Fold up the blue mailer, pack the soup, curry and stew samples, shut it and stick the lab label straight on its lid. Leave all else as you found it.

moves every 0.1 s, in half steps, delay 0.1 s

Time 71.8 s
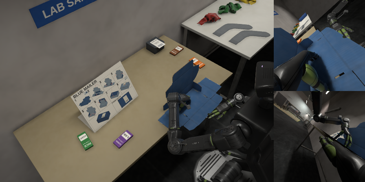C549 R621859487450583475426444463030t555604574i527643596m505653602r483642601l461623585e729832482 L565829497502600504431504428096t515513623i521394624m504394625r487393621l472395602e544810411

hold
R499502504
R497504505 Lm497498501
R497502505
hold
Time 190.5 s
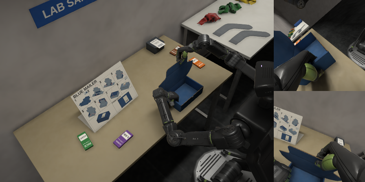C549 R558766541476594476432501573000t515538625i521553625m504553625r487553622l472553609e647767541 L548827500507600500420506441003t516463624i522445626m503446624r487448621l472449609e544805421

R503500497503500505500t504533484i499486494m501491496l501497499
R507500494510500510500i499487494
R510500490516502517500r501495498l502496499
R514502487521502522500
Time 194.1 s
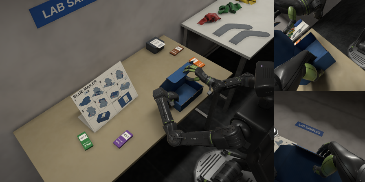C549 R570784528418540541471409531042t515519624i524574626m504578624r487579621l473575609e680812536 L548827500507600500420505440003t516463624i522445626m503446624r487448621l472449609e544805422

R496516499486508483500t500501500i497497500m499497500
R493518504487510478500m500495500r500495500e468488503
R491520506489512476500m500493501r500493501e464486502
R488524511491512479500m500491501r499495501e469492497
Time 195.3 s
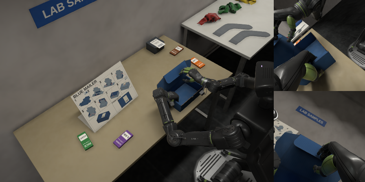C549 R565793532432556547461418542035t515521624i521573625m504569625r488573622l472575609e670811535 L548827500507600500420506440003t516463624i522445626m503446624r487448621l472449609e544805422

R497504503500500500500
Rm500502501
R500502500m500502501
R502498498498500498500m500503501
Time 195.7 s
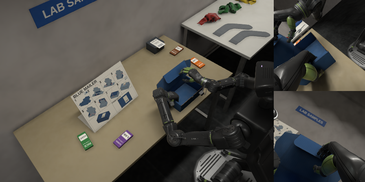C549 R564793533432556547461418542035t515521624i521573625m504570625r488573622l472575609e670811535 L548827500507600500420506440003t516463624i522445626m503446624r487448621l472449609e544805422

R505492495497500497500
R514482487495500495500
R522472479492500493500
R522464477490500492500m499501500
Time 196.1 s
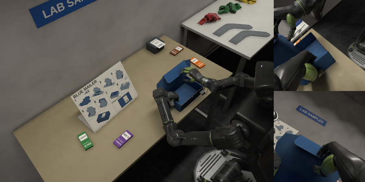C549 R567790530434560545459420544037t515521624i521573625m504573625r488573622l472575609e669810536 L548827500507600500420506440003t516463624i522445626m503446624r487448621l472449609e544805422

R518458480490500490500e471472508
R513450485490500490500e466464511
R510442490490500490500
R509446492
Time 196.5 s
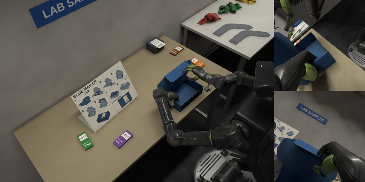C549 R571781526438567540453427550037t515521624i521573625m504573625r488573622l472575609e662803537 L548827500507600500420506440003t516463624i522445626m503446624r487448621l472449609e544805422

R508454490497500497500m500499500
R507474494
hold
hold
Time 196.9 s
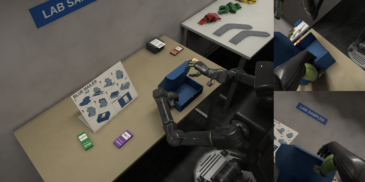C549 R572773524440570539452429552037t515521624i521573625m504573625r488573622l472575609e658800538 L548827500507600500420506440003t516463624i522445626m503446624r487448621l472449609e544805422

hold
hold
R498500502
hold
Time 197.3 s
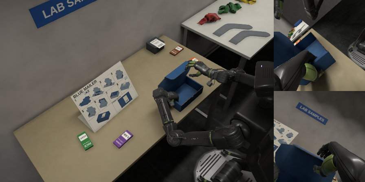C549 R572773524440570539452429552037t515521624i521573625m504572625r488573622l472575609e658800538 L548827500507600500420506440003t516463624i522445626m503446624r487448621l472449609e544805422

hold
hold
R517494492500496492500 L502516498t502477491i498513495m501505498r500502499
R534490489498494480500 L502514498t501500500i500501500m500501500r500501500l501500500
R555488488496492472500 L502512498t500502500i500498500m500498500r500498500l500498500
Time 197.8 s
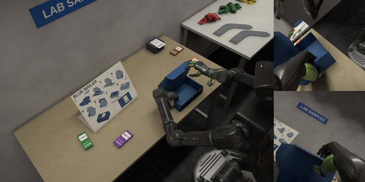C549 R573773524441571538449431551037t515521624i521573625m504572625r488573622l472575609e658799538 L548827500507600500420506440003t516463624i522445626m504446624r487448621l472449609e544805422

R570494493495488466500e517464523 L502510498t500504500i501496500m499496500r500496500l500497500
R579506516491486467500 L502500498500500500500t499509500i500489500m500490500r500486501l499485500
R582520540488484472500 L504492499502500500500t499521499i500479499m500480500r500477500l498476500
R581528552486484474500 L504488499t499517500i499480499m501484501l500478500
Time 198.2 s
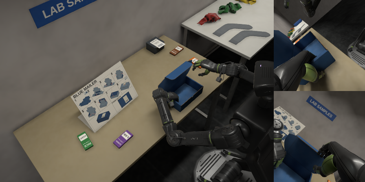C549 R590774525458586529429449549037t515521624i521573625m504572625r488573622l472575609e668794544 L548828500507600499420505440019t516471624i522436626m503438625r487438622l472439610e544805421

R579532555487484476500 L504482499t499510500i499489499m501488500
R573538554487486478500 L502462500501496504500i499498500r500496500l501494499
R565546556487490478500 L500448500499490506500
R555556556488494480500 L498458500500486508500t500499500
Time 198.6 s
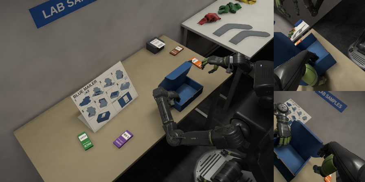C549 R607782537472595515416468544037t515521624i521573625m504572625r488573622l472575609e692797546 L548822500505600500421504438048t515485624i521421625m504423625r487422622l472421609e542803422

R547564555490498482500 L498476502500484510500
R544568554492500481500 L498488500
R542566552492502481500 L500496498500496502500
R534552542493502485500
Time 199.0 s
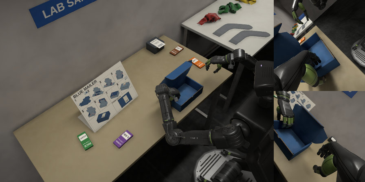C549 R619797549486599507412484544037t515521624i521573625m504572625r488573622l472575609e708799542 L548818501500600500427500432047t515484624i521422625m504422625r487422622l472420609e542802421

R524536527496500489500
R513518514 L500498498
hold
hold
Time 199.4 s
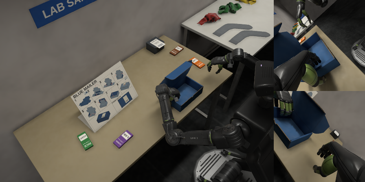C549 R623804554492600504411491545037t515521624i521573625m504572625r488573622l472575609e712799540 L548818501500600500427500431047t515484624i521422625m504422625r487422622l472420609e542802421

hold
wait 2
R499496494
hold
hold
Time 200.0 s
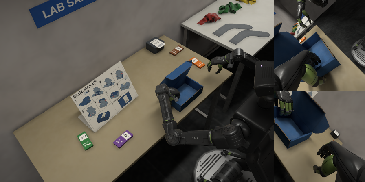C549 R623804554492600504411491545037t515521624i521573625m504572625r488573622l472575609e712799540 L548818501500600500427500432047t515484624i521422625m504422625r487422622l472420609e542802421

R502498498
hold
R502496498
R502490498e498492500 L502490498e500492502
R500476498e498478500 L500476498e500478502
R500460498e498464500 L500460498e500462502
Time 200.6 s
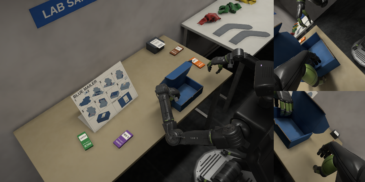C549 R623803554492600504411491545037t515521624i521573625m504572625r488573622l472575609e712799540 L548817501500600500427500432047t515484624i521422625m504422625r487422622l472420609e542801421

R502450498e497456503 L500450498e498454502
R502444498e495454505 L502444498e497452505
R502454498e497458503 L501454496e499458504
R500460498e498462500 L501460496e500462502
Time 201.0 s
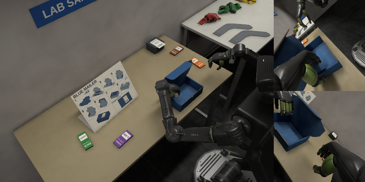C549 R623793554492600504411491545037t515521624i521573625m504572625r488573622l472575609e712789541 L548807501500600500427500432047t515484624i521422625m504422625r487422622l472420609e541792421

R500462498e498464498 L502464498e500462502
R499460496e498462498 L500462498e500460502
R501464496e502462498 L500466498e502462500
R502478498e505472495 L502478498e502472500
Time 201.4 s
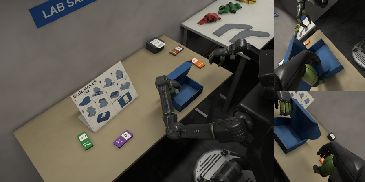C549 R623784554492600504411491545037t515521624i521573625m504572625r488573622l472575609e712779541 L547797501500600500427500432047t515484624i521422625m504422625r487422622l472420609e541781421

hold
hold
hold
hold
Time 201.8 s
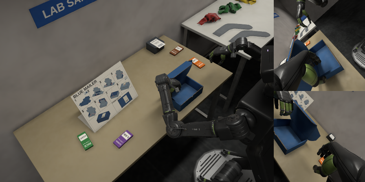C549 R623782554492600504411491545037t515521624i521573625m504572625r488573622l472575609e713777540 L548796501500600500427500432047t515484624i521422625m504422625r487422622l472420609e542780421

hold
hold
R507504513500504500500t500493500i500507500m500507500r500507500l500507500 L490500484500494500500t500507500i500493500m500493501r500493500l500493500
R515512534500510500500t500481500i500519500m500519500r500516501l500518499 L479504470502486500500t500517500i500483500m500483501r500483500l500484498
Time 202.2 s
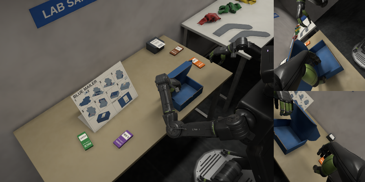C549 R623782554492600504411491545037t515521624i521573625m504572625r488573622l472575609e712777540 L548796501500600500427500432047t515484624i521422625m504422625r487422622l472420609e542780421

R524520554500516498500t500479500i500521500m501521500r500518501l500519497 L465510450502476500500
R532524571500522498500r500515499 L455514434502470498500
R535528578500524500500m500506500 L450516429503466497500
R536530580500522500500 L448516429503464497500
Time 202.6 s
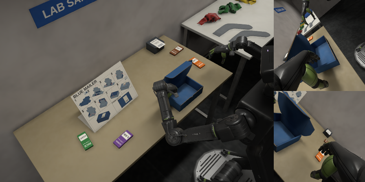C549 R629788568494600504418492557080t515500624i521595626m504594625r488593622l473593608e719777538 L539799489501600502442502418080t515500624i521405625m504406626r487405622l473405607e540784403

R536528582500522500500r500501500 L450514429504466499500
R536528582500524498500 L453514432502468500500
R536530582500524498500 L462512447502474498500
R534530581500524500500 L474506465502482498500
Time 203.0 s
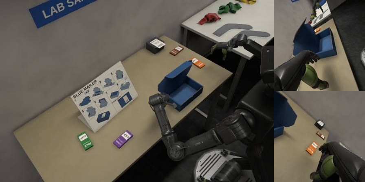C549 R638795587495600504429494571081t515499624i521595626m504595626r488595622l473593608e721777537 L528802475501600505465505406081t515501624i521405625m504406626r487405622l473405607e542784386

R536530580500524500500 L488502482
R535528576500522498500
R528522562502516498500
R517512541502512500500
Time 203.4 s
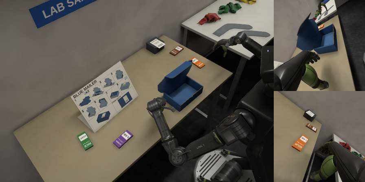C549 R645802604497600504442495582081t515499624i521595626m504595626r488595622l473593608e718777538 L525803472502600505471506405081t515501624i521405625m504406626r487405622l473405607e542784383

R508504519
hold
R502496498
hold
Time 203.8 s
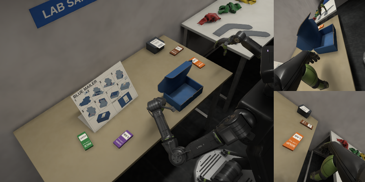C549 R647803608497600505445495584081t515499624i521595626m504595626r488595622l473593608e717778538 L525803472502600505470506405081t515501624i521405625m504406626r487405622l473405607e542784383

hold
hold
hold
R502496498
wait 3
B502498504
B509493516
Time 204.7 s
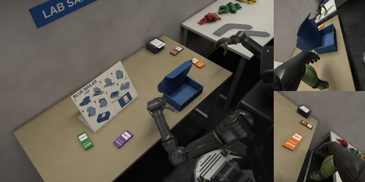C549 R647803608497600505445494584081t515499624i521595626m504595626r488595622l473593608e717778539 L525803472502600505470506405081t515501624i521405625m504405626r487405622l473405607e542784383

B518487533
B527482548
B533478558
B536476564
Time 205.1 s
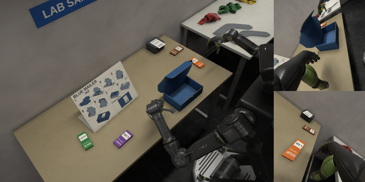C549 R630802615496600505438494578081t515499624i521595626m504595626r488595622l473593608e705778552 L521803467501600506479506402081t515501624i521405625m504405626r487405622l473405607e545784382

L500500500 B536476564
B533478559
B527481549
B519487535
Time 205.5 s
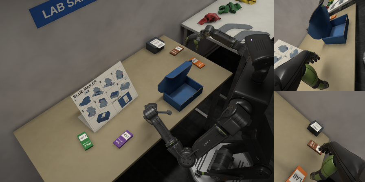C549 R586804627496600503423495563081t515499624i521595626m504595626r488595622l473593608e671777582 L511803460500600505500505400081t515501624i521405625m504405626r487405622l473405607e554784380

B510493518
hold
hold
hold
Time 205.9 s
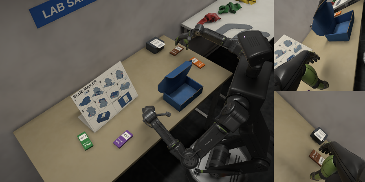C549 R576803627496600503420495560081t515499624i521595626m504595626r488595622l473593608e666777586 L509803457500600506505506400081t515501624i521405625m504405626r487405622l473405607e556784379

hold
hold
hold
hold
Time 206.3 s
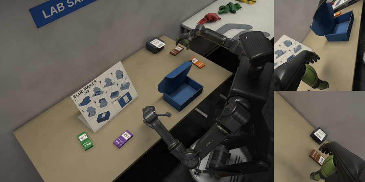C549 R576803627496600503420495560081t515499624i521595626m504595626r488595622l473593608e666778586 L509803457500600506505506400081t515501624i521405625m504405626r487405622l473405607e555784380

hold
hold
R500498500
R495508515500504498500
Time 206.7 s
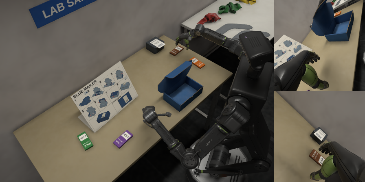C549 R576803627495600503420494560081t515499624i521595626m504595626r488595622l473593608e666778586 L509803457500600506505506400081t515501624i521405625m504405626r487405622l473405607e555784380

R487518534498508498500
R479528556497510497500
R474536569497512495500
R478532560497512495500
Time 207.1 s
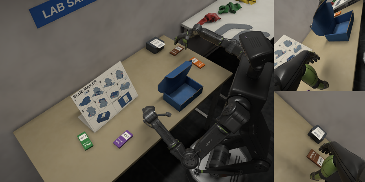C549 R573807635497600502423497564081t515499624i521595626m504595626r488595622l473593608e659778586 L509803457500600506505506400081t515501624i521405625m504405626r487405622l473405607e555784380

R484522540500510498500
R494508520502506500500
hold
R502496500
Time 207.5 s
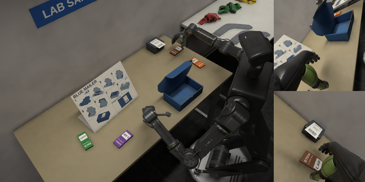C549 R570813645500600500428500569081t515499624i521595626m504595626r488595622l473593608e648777585 L509803457500600506505506400081t515501624i521405625m504405626r487405622l473405607e555784380

hold
R500500500
R500510502
R499522504500502500500
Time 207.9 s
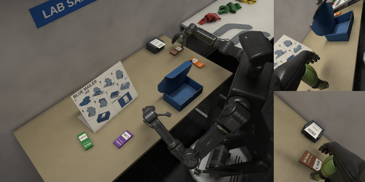C549 R570813645500600500428500569081t515499624i521595626m504595626r488595622l473593608e648777585 L509803457500600506505506400081t515501624i521405625m504405626r487405622l473405607e555784380

R498540509
R497552513500504500500
R498554511
R499548504
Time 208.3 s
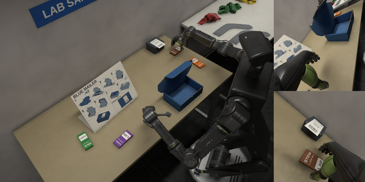C549 R569823648500600500429500571081t515499624i521595626m504595626r488595622l473593608e644779583 L509803457500600506505506400081t515501624i521405625m504405626r487405622l473405607e555784380

R502534500
R502520498
R502508498
hold
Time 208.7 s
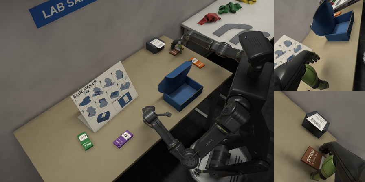C549 R569830648500600500430500571081t515499624i521595626m504595626r488595622l473593608e643781582 L509803457500600506505506400081t515501624i521405625m504405626r487405622l473405607e555784380

hold
Rt500505500i500496500m500495500r500495500l499494501
Rl499494501
Rt500505500i500496500r500495500l499496500
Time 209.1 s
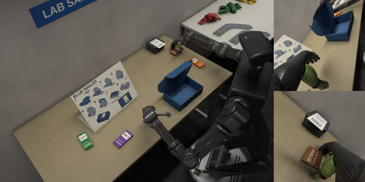C549 R569831648500600500430500571075t515502624i521592626m504592625r488592622l473585610e643781582 L509803457500600506505506400081t515501624i521405625m504405626r487405622l473405607e555784380

Rt500505500i500496500m500495500r500495500l499501499
Rt500505500i500496500m500495500r500495500l499502499
Rt500505500i500496500m500495500r500495500l499503498
Rt500505500i500496500m500495500r500495500l499503498
